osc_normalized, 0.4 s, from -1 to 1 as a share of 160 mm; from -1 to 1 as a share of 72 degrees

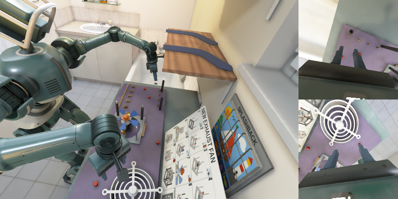R 510 -344 182, -1 0 -100, -58 -82 0, 63. L 580 308 137, 24 4 -97, 14 -99 -1, 31. Base. Camera 622 -532 675, -6 75 -66, 99 15 7

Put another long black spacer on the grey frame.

[0.000, 0.000, 0.000, 0.000, 0.000, 0.000, -0.15, 0.321, 0.067, 0.012, 0.002, -0.063, -0.095, 0.43, 0.000, 0.000, 0.000]
